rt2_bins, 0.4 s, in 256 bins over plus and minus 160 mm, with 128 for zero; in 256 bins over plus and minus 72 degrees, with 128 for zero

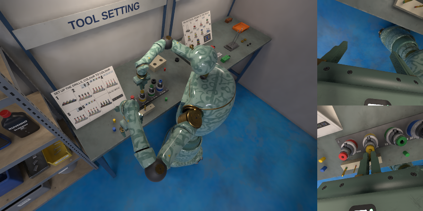R 449 -1 168, 0 0 -100, -54 -84 0, 6. L 353 354 242, 0 0 -100, -42 -91 0, 110. Base. Camera 133 690 1069, 14 -54 -83, -94 -34 7

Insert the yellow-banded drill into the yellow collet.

0 127 128 128 128 128 128 203 128 128 128 128 128 128 0 128 128 128
